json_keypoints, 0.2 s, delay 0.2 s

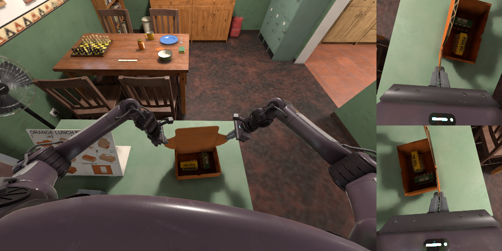R 526 -151 190, -3 49 -87, 100 5 0, 2. L 458 172 194, 10 -26 -96, -94 -34 0, 2. Base. Camera 129 10 850, 56 7 -83, 13 -99 0
{"right": {"points": [529.4, -210.5, 294.4, 514.9, -152.0, 190.1, 536.9, -150.8, 190.0]}, "left": {"points": [445.8, 203.6, 308.8, 447.2, 168.4, 193.5, 467.9, 176.0, 193.5]}, "base": [0.0, 0.0, 0.000]}

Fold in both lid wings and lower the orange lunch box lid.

{"right": {"points": [476.1, -201.6, 295.1, 489.7, -143.2, 190.7, 508.2, -151.0, 190.7]}, "left": {"points": [410.8, 181.2, 309.2, 428.1, 150.8, 193.9, 442.2, 165.4, 194.0]}}
